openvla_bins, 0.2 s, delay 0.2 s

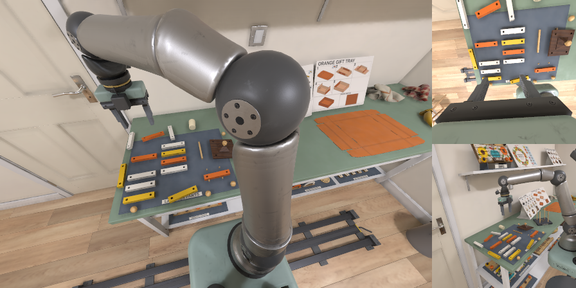R -247 -69 459, 0 66 75, 97 -17 15, 69. Base. Camera 588, 0 -66 -75

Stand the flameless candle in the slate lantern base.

141 115 169 128 128 128 124 128 128 128
